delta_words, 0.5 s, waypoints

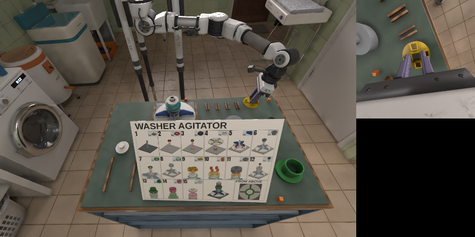R 321 564 552, -24 97 6, 24 0 97, 24. Base. Camera 627, -5 78 62, 100 7 0

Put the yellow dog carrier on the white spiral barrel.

R left 163 up 88 near 48 ccw 2 tipleft 1 close 23 B500500500
